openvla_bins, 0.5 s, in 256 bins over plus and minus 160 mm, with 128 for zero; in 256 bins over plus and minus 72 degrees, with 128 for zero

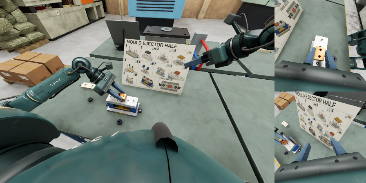R 242 -126 394, -39 3 92, 84 -40 37, 68. L -82 17 462, 68 59 42, -23 73 -64, 31. Base. Head 13 48. Camera 1338, 0 -66 -75

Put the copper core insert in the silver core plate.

128 128 128 128 128 128 157 128 136 138 128 128 128 0 128 128 128 128 128
